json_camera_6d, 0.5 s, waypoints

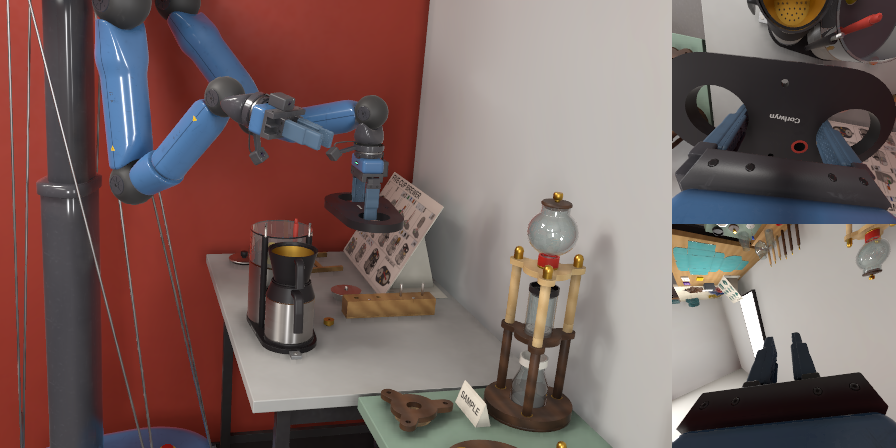R -27 -146 1357, 80 40 -45, 55 -19 81, 23. L 64 -35 1811, -6 96 27, -26 -28 93, 89. Base. Camera 781, 7 -96 -28
{"right": {"position": [-0.027, -0.146, 1.357], "rotation": [-0.238, 0.896, 0.376, 0.551, -0.194, 0.812], "gripper": 0.023}, "left": {"position": [0.064, -0.035, 1.811], "rotation": [-0.965, 0.010, -0.263, -0.255, -0.281, 0.925], "gripper": 0.089}, "base": [0.000, 0.000, 0.000]}

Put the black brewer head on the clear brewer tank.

{"right": {"position": [-0.029, -0.147, 1.357], "rotation": [-0.239, 0.895, 0.376, 0.550, -0.194, 0.812], "gripper": 0.023}, "left": {"position": [0.064, -0.036, 1.811], "rotation": [-0.965, 0.011, -0.263, -0.255, -0.281, 0.925], "gripper": 0.080}, "base": [-0.095, 0.002, 0.007]}
